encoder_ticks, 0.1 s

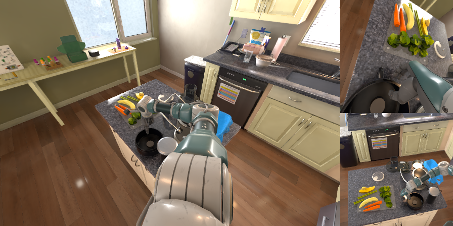R joints -13 66 6 76 58 -67 45, 369 -592 65, -21 32 -92, 50 -78 -39, 39, tips 15 19 124, 24 74 125, 6 74 125, -10 40 66, -21 39 59. Torso joints 914. Base. Head -74 42. Camera 75 -88 728, 20 -71 -68, -96 -28 0
1901,2800,2119,2918,2708,1283,2564,39,15,19,124,24,74,125,6,74,125,-10,40,66,-21,39,59,914,0,0,2048,1206,2528

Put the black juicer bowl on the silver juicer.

1903,2797,2116,2916,2705,1287,2565,40,15,20,124,24,74,126,6,74,125,-10,40,66,-21,39,60,914,0,0,2048,1206,2528
